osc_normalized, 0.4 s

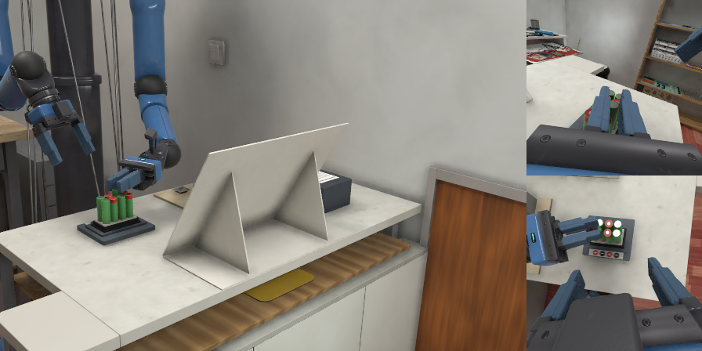R 511 -31 174, 39 37 -84, 68 -73 0, 94. L 562 61 107, 74 -66 -9, -67 -75 0, 17. Base. Camera 1901 -62 562, -90 32 -31, 33 94 4

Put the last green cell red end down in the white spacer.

[0.000, 0.000, 0.000, 0.000, 0.000, 0.000, -1.00, 0.002, 0.000, -0.030, 0.000, 0.000, 0.000, 1.00, 0.000, 0.000, 0.000]
